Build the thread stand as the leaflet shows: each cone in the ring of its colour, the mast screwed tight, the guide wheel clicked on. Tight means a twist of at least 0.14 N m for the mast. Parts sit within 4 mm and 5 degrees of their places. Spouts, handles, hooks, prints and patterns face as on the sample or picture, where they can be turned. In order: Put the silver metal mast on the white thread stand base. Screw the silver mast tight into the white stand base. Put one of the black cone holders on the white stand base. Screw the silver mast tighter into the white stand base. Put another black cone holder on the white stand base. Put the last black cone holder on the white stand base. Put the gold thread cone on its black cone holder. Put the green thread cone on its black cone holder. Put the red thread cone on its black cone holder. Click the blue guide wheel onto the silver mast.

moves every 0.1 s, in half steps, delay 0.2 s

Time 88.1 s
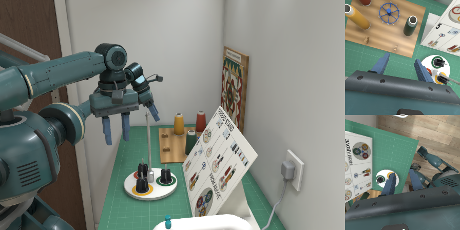C520 R463579420500600500414500449036e408538370 L484603539540591508517501402068e416593579

L533488584502462496500e504488497
L532494586501462498500e504486497
L533496584501462498500
L531502585502462496500
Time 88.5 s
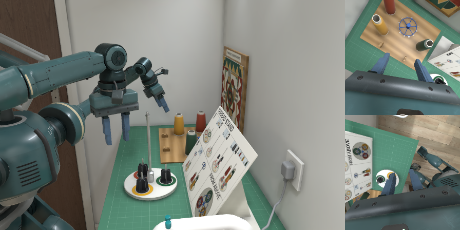C520 R463579420500600500414500449036e408538370 L491600556537591519544501410068e416591579

L530510583502462496500
L533524584501462498500
L533538580501464498500
L530552567501472498500
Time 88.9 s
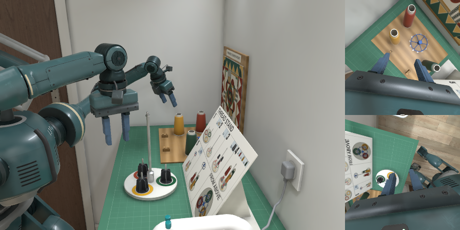C520 R463579420500600500414500449036e408538370 L497601574532590528566500425068e416586578

L527560555501480498500
L519550535503490499500
L511534519
L506518507501500498500
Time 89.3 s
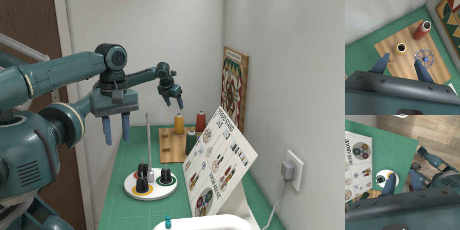C520 R463579420500600500414500449036e408538370 L503611589525590535581500441068e418584577

L503510504
L502504501
hold
hold
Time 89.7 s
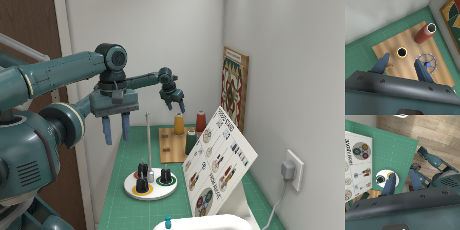C520 R463579420500600500414500449036e408538370 L505616591525590536582500442068e418585577

L503508504
L505518509
L508532515
L513542519
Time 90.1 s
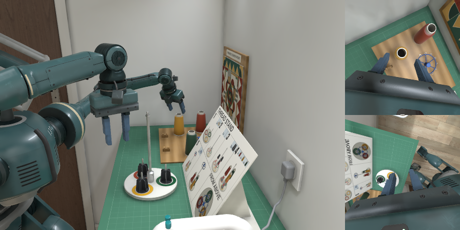C520 R463579420500600500414500449036e408538370 L505617592526590536582500442068e418586577

L514548522
L513546519
L509536513
L507524508500500500476
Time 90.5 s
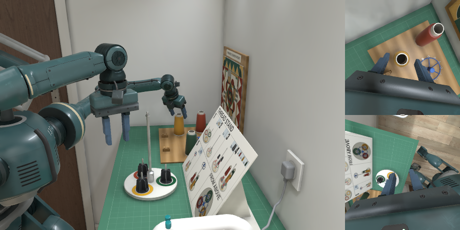C520 R463579420500600500414500449036e408538370 L508627596525590536582500443068e420587577

L505512504
L503506504
hold
hold
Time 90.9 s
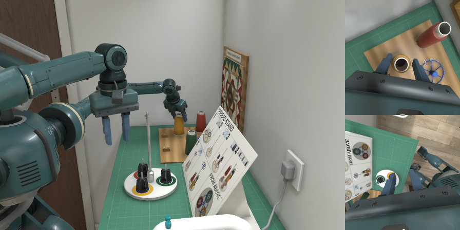C520 R463579420500600500414500449036e408538370 L509630598525590536582500443051e420587577

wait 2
L500490500
L500474496
L497446479
L492428456
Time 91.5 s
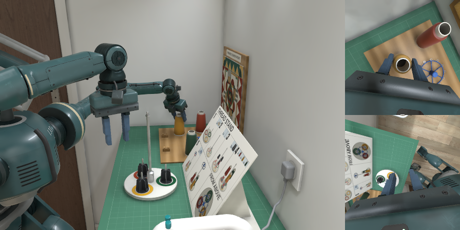C520 R463579420500600500414500449036e408538370 L509630598525590536582500443048e420587577

L486426431
L478438415
L469448406
L464454403500502500500
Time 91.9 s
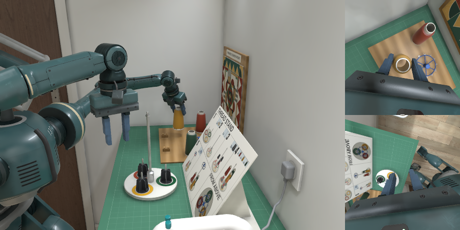C520 R463579420500600500414500449036e408538370 L508617589525590536582500442048e420582576

L458460401500510500500
L456466400498520499500
L455472399497528501500e491506505
L455474399499532502500
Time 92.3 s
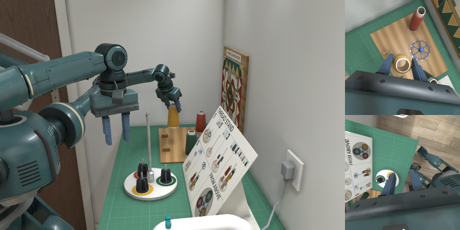C520 R463579420500600500414500449036e408538370 L501607569527589536580500440048e418578575

L451476397499534502500
L449478397500536500500
L448484398498536499500
L449486397497538501500
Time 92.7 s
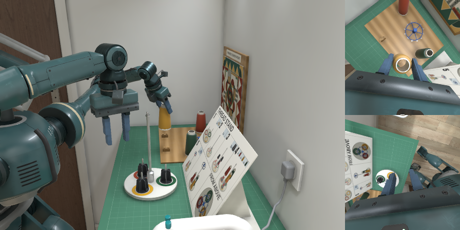C520 R463579420500600500414500449036e408538370 L491602548533590529565500424048e416577576

L449486397499538502500
L450488395499538502500
L450492395499536502500e502452477
L451494393499536502500
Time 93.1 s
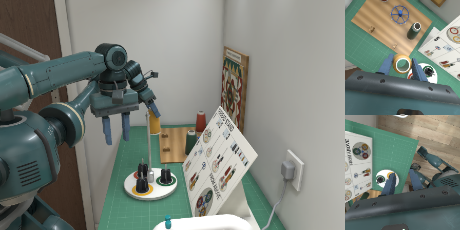C520 R463579420500600500414500449036e408538370 L480598527540590519543500410048e415571574

L455496393499536502500
L460496388497538501500
L467500387497538501500
L475504384498536499500
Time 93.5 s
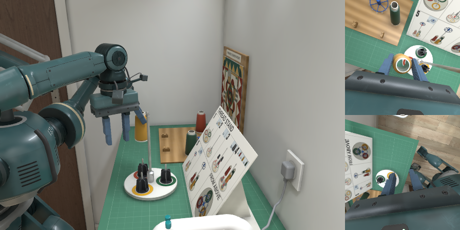C520 R463579420500600500414500449036e408538370 L470597506543590509519501402048e415559568

L493508384498528499500e536436424
L514512390497520501500e551446416
L540522406e572474423
L553530430e583506442
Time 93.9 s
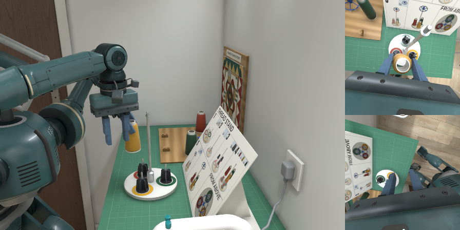C520 R463579420500600500414500449036e408538370 L465598483545590499496501400048e419545555

L545530457498502499500e567518465
L527526480e543520485
L513518491e528518498
L505512498e519518502
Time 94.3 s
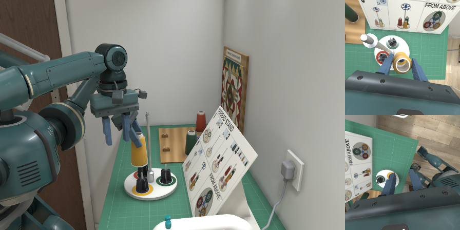C520 R464579420500600500414500449036e408538370 L473603468543590497491501400048e433543542

L501506498
hold
hold
L500500500
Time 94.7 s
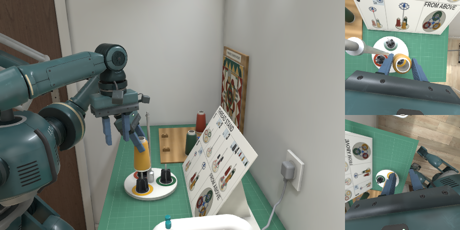C520 R463579420500600500414500449036e408538370 L475606467544590496491500400048e437547542

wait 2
L496508498
L495516497
L495526497
L496532498
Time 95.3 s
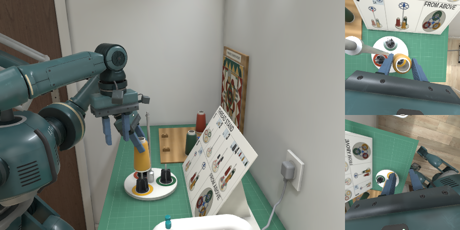C520 R463579420500600500414500449036e408538370 L475607466544590496491500400048e437547542

L498546499
L500556500e529524498
L499564502e539538501
L499562502e535534496
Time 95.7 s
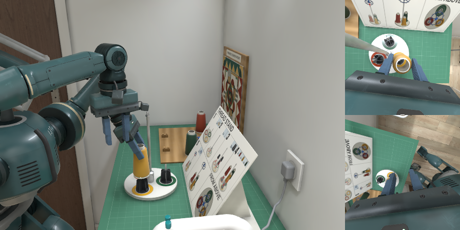C520 R463579420500600500414500449036e408538370 L474614466544590496491500400048e439547541

L498548499e521518492
L498530499e511508494
L498514499499502502500e505504498
L500504500
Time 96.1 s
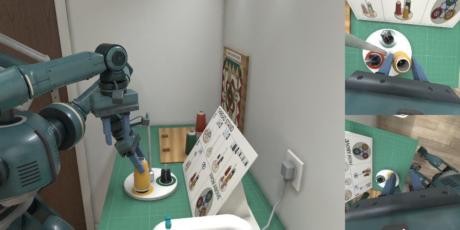C520 R463579420500600500414500449036e408538370 L474626466544590496491500400048e446553540

L500500500500500500500
hold
hold
L500500500500500500512
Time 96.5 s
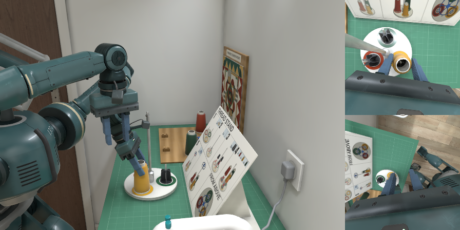C520 R463579420500600500414500449036e408538370 L474628466543590496491500400048e447554539

hold
hold
hold
hold
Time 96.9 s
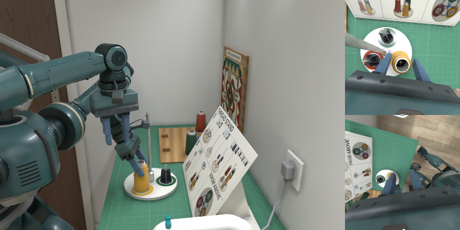C520 R463579420500600500414500449036e408538370 L474628466544590496491500400060e447554539

L495490502
L488474503
L478452514
L473436529500502500500
L475430552499510497500
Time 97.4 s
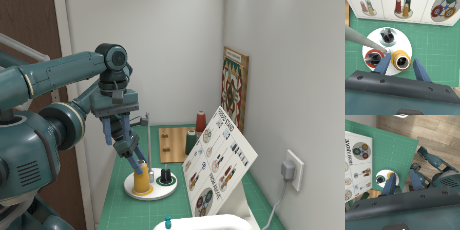C520 R463579420500600500414500449036e408538370 L472625467544590496491500400060e445553540

L481434573499516497508e441550603
L494444588497524496500
L508452595497532496500
L523464597498536495500
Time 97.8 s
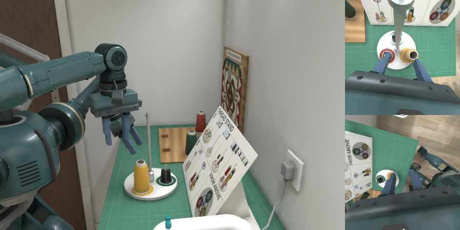C520 R463579420500600500414500449036e408538370 L468610479545589491482499402068e434556555

L534474598498536495500
L545484596496534494500
L552492595496534494500
L560500593498534495500
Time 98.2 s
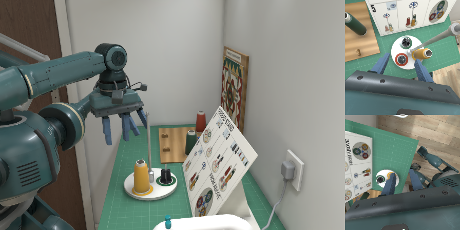C520 R463579420500600500414500449036e408538370 L472603499544587477458497409068e422580575

L565506588498534495500
L568510585498536495500
L571514584498536495500
L574518581499534493500
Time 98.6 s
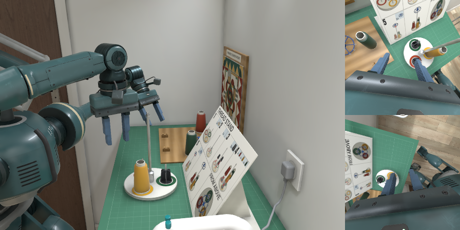C520 R463579420500600500414500449036e408538370 L486603519539583461434496425068e416599579

L576522578498534495500
L578524574496534494500
L578526570496532494500
L576534560498526495500e546446477
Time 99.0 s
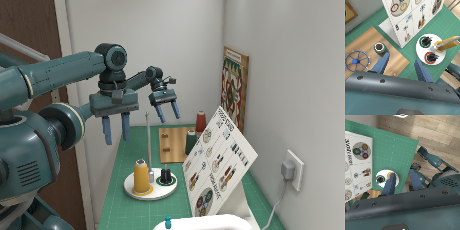C520 R463579420500600500414500449036e408538370 L502607536531580449417498445068e418595578

L570540544500520496500e553454472
L552540522e542474478
L530530503501504498500e524488487
L513518495e511496494
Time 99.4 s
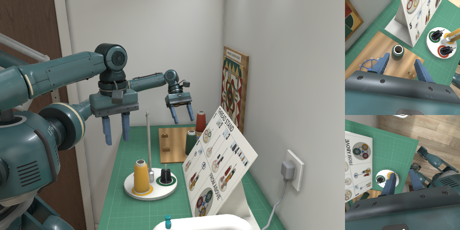C520 R463579420500600500414500449036e408538370 L515613545526579444410500457068e425587575

L506510496e505500498
L503504499
hold
hold
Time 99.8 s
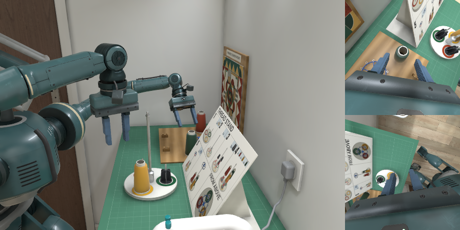C520 R463579420500600500414500449036e408538370 L517617544526579444409500458068e429585573

L503508493
L507516486
L511528476
L514536471
L514542469
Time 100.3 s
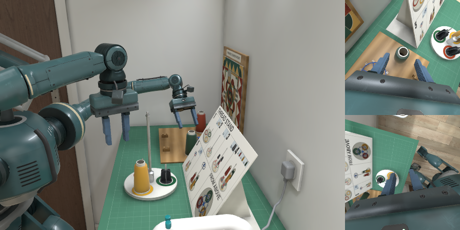C520 R463579420500600500414500449036e408538370 L518618543526579444409500458068e429585573

L514540471
L508532477
L506522483500500500476
L504512491
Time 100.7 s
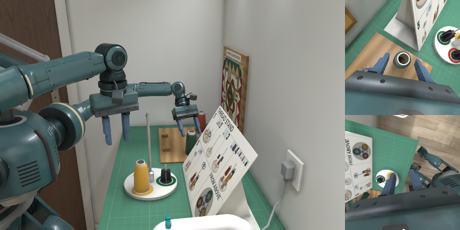C520 R463579420500600500414500449036e408538370 L521626537526579444409500458068e431586571

hold
L500502500
hold
hold
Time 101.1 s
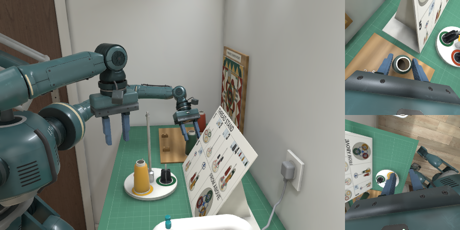C520 R463579420500600500414500449036e408538370 L522629534526579444409500458048e433586571

L500488500
L498472499
L490446493
L477426483500502500500
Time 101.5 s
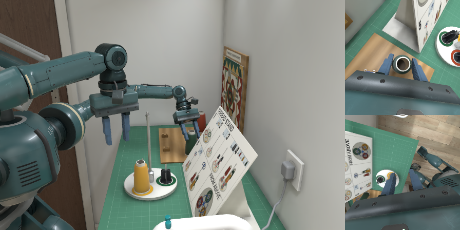C520 R463579420500600500414500449036e408538370 L522628535526579444409500458048e432586571

L463418467500512500500
L452420451500520500500
L447428433500528500500
L448440422500534500500
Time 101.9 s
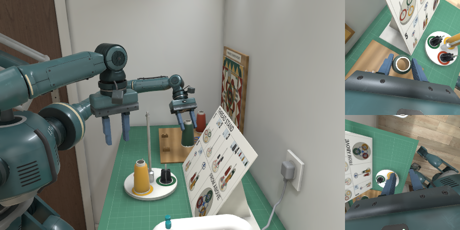C520 R463579420500600500414500449036e408538370 L516614530523579443407500463048e430583571

L453452412500538500500
L458462407499538502500
L460472402499538502500
L461482400500536500500e532476471
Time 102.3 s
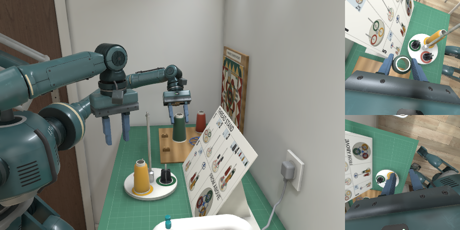C520 R463579420500600500414500449036e408538370 L506602513509579439401500486048e431578570

L460492397498536499500
L461502400498536499500
L463514410500530500500
L466524422500520500500
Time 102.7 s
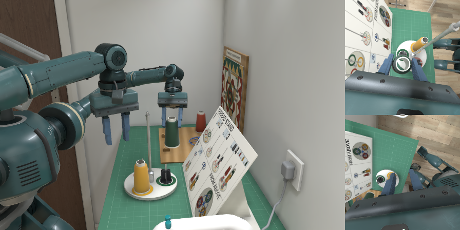C520 R463579420500600500414500449036e408538370 L497599492492579439401500513048e437572563

L475528450499512502500
L487524476
L497516492
L501512498
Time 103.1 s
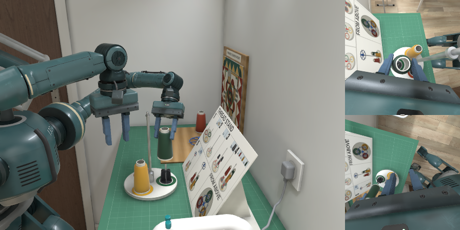C520 R463579420500600500414500449036e408538370 L491604478484579441403500526048e442569558

hold
L499504502
hold
L500500500
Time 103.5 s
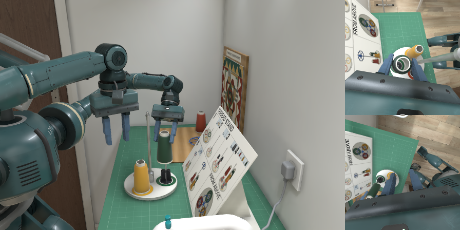C520 R463579420500600500414500449036e408538370 L491606477484579441403500526048e443570558

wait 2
L502506501499500497500
L504516500
L503526499501500498500
L500534500
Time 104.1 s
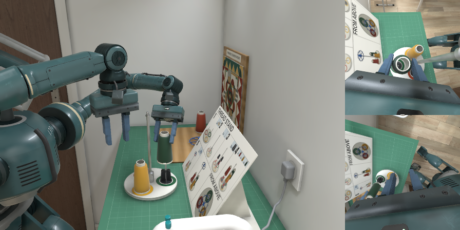C520 R463579420500600500414500449036e408538370 L491606477484579440403500526048e442570558

L500544500
L500556500
L499562502
L499560502
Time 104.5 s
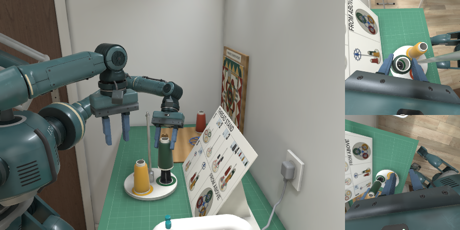C520 R463579420500600500414500449036e408538370 L492613477485579441403501526048e443572559

L500544500
L500530500
L500512500
hold
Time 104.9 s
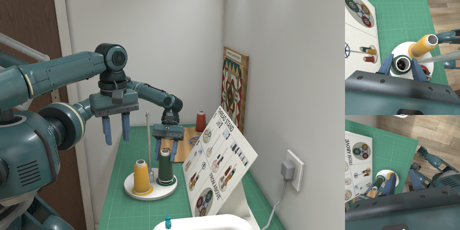C520 R463579420500600500414500449036e408538370 L492626477485579441403501526048e444576560

hold
L500500500498502499512
hold
L500500500500500500500
